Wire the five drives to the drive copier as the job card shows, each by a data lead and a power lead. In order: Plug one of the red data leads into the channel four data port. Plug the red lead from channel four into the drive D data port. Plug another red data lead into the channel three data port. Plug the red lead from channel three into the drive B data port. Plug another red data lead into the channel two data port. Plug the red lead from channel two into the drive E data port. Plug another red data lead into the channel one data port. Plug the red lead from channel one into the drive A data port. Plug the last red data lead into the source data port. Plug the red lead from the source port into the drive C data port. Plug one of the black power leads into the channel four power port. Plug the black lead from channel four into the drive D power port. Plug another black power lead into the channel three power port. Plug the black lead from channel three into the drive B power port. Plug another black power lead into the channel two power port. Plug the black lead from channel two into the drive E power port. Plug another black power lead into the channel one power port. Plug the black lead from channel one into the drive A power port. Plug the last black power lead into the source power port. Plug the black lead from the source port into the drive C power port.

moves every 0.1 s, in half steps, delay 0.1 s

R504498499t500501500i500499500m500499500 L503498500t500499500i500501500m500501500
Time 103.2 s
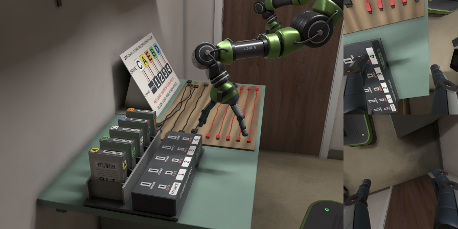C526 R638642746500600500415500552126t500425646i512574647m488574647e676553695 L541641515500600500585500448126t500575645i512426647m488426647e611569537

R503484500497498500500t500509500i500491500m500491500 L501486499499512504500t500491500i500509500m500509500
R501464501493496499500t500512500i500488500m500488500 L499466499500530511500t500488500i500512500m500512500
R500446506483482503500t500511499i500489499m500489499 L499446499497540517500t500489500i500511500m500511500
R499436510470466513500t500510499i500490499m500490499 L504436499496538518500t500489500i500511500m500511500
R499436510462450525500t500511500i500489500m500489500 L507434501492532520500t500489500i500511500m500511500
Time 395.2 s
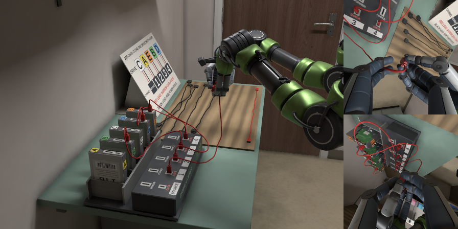C526 R537617541457565438585552495005t500488646i512508646m488512646e632601510 L538616536487591538493461592032t500525646i512476646m488476646e589596427

L501498499
hold
hold
hold
hold
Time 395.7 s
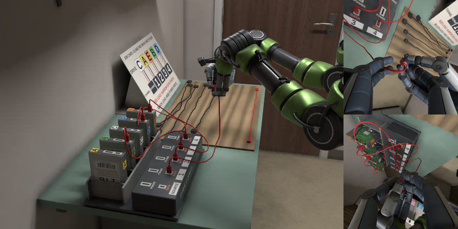C526 R537617541457565438585552495005t500488646i512508646m488512646e632601510 L538616536487591538493461592032t500525646i512476646m488476646e589596427

R501498496
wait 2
Rt500502499m500498500 Lt500494500i500504500m500505500
Rt500503499m500497500
Rt500504499 Lt500494500i500504500m500505500
Rm500495499 Lt500494500i500504500m500505500
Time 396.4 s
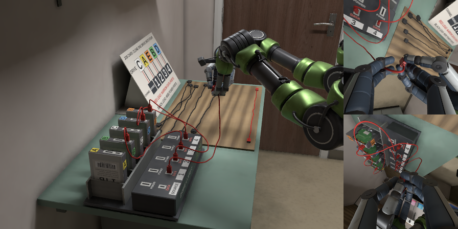C526 R537617541457565438585552495005t500488646i512508646m488514648e632601510 L538616536487591538493461592024t500520646i512479646m488480646e589596427

Rt500505498m500494498 Lt500494499i500504500m500505500
Rt500505498m500493497 Lt500494499i500504500m500505500
Lt500494500i500504500m500499500
Rt500501500m500497499 Lt500498500i500504500m500499500
Rm500495498 Lt500501500i500505500
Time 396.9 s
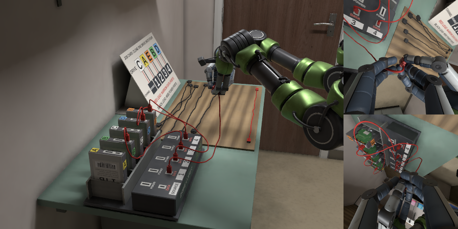C526 R537617541457565438585552496004t500489646i512508646m488514647e632601510 L538616536487591538493461592013t500514646i512485646m488483647e589596427

Rm500494497 Li500505500
Rt500502498m500493497 Li500505500
Rt500503497m500493497 Li500505500
Rt500505497 Li500505500
Li500505500
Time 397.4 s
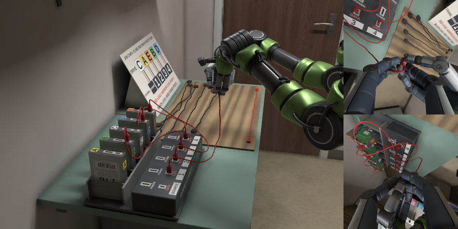C526 R537617541457565438585552495005t500488645i512508646m488512646e632601510 L538616536487591538493461592012t500515646i512491647m488482647e589596427

Li500505500
Li500505500
Lt500498499i500501499m500502499
Lt500494498i500503498m500505499
Lt500491497i500506497m500507498
